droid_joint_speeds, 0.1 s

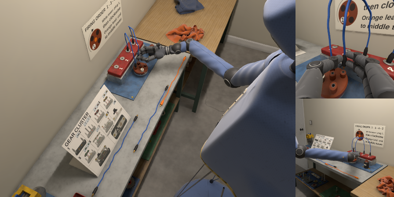R joints 26 19 4 56 -64 6 92, 971 -255 917, 62 76 -17, 77 -63 -1, 8, tips 0 -17 176, 15 12 178, -15 14 178. Torso joints 922. Base. Camera 3 592 2148, 43 -41 -80, -69 -72 -1

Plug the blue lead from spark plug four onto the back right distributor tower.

[0.01, 0.00, -0.02, -0.07, 0.01, 0.03, -0.05, 1.00, 0.000, 0.000, 0.000, 0.000, 0.000, 0.000, 0.000, 0.000, 0.000, 0.000, 0.000, 0.000, 0.00]
